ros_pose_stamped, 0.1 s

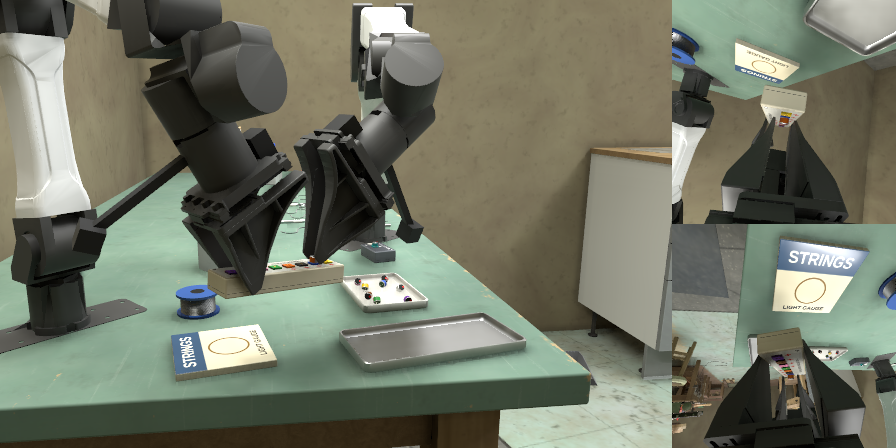R 319 -223 97, 9 49 -87, -98 18 -1, 40. L 341 -136 111, -20 -77 -60, 97 -25 -1, 20. Camera 736 -546 258, -66 73 -20, 74 67 0
right_pose: {position: {x: 0.3187, y: -0.2229, z: 0.0968}, orientation: {x: -0.621, y: 0.740, z: 0.163, w: 0.200}}
right_gripper: {position: 0.0397}
left_pose: {position: {x: 0.3410, y: -0.1356, z: 0.1105}, orientation: {x: 0.704, y: 0.552, z: -0.357, w: 0.270}}
left_gripper: {position: 0.0205}

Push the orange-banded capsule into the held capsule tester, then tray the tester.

right_gripper: {position: 0.0296}
left_pose: {position: {x: 0.3419, y: -0.1305, z: 0.1130}, orientation: {x: 0.704, y: 0.552, z: -0.357, w: 0.269}}
left_gripper: {position: 0.0232}
